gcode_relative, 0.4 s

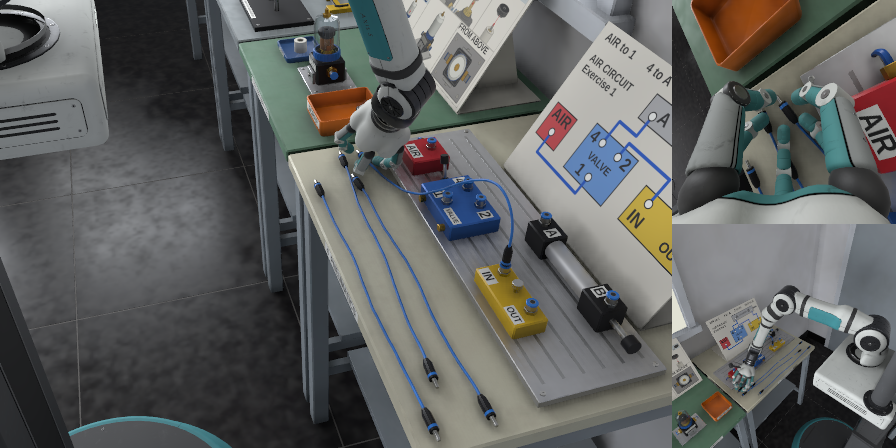R 580 279 29, -3 60 -80, 4 -80 -60, 40, tips 0 -28 147, 26 -9 147, 16 23 147, -17 23 146, -27 -8 147. Base. Camera 206 -770 771, 22 74 -64, 96 -29 0

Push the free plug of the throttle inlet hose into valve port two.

G91 G1 X-1.4 Y6.2 Z-2.9 A-0.7 B-0.3 C4.6 S40.0
